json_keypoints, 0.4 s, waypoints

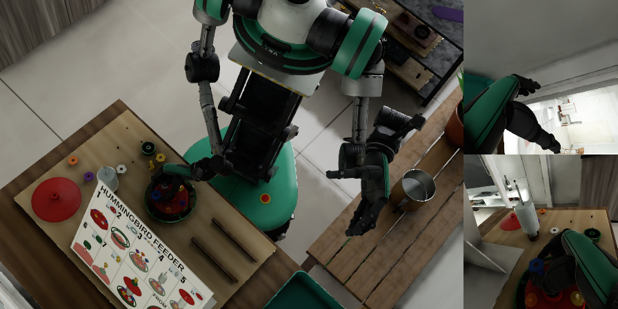R 498 -129 85, 72 -19 -67, -24 -97 2, 14, tips 15 26 124, 15 66 125, 7 45 63, -10 43 56, -22 42 51. L 530 322 673, 83 -55 10, -55 -78 31, 96, tips 15 12 123, 21 -106 124, 4 -106 125, -13 -107 122, -28 -104 102. Base. Camera 1011 224 1628, -43 -13 -89, -47 88 10
{"right": {"points": [411.5, -106.4, 165.7, 501.8, -112.4, 85.0, 493.6, -145.5, 85.5], "thumb": [14.9, 26.3, 123.7], "index": [14.9, 66.2, 124.7], "middle": [6.8, 44.6, 62.8], "ring": [-9.9, 43.0, 55.9], "little": [-21.8, 41.7, 51.2]}, "left": {"points": [430.1, 388.1, 660.6, 497.8, 277.4, 690.9, 561.6, 367.5, 655.4], "thumb": [15.0, 12.0, 123.1], "index": [21.1, -105.6, 124.2], "middle": [4.0, -106.2, 125.3], "ring": [-12.6, -106.9, 121.5], "little": [-28.1, -104.4, 102.2]}, "base": [0.0, 0.0, 0.000]}

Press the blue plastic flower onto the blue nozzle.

{"right": {"points": [408.5, -103.6, 148.3, 499.4, -117.3, 70.5, 494.6, -136.7, 70.9], "thumb": [16.0, 41.8, 119.4], "index": [17.3, 51.2, 120.3], "middle": [6.8, 44.6, 62.7], "ring": [-10.0, 43.3, 55.7], "little": [-21.0, 40.4, 52.4]}, "left": {"points": [429.9, 387.8, 660.7, 497.9, 277.2, 690.9, 561.5, 367.5, 655.5]}, "base": [-0.2, -0.1, 0.001]}
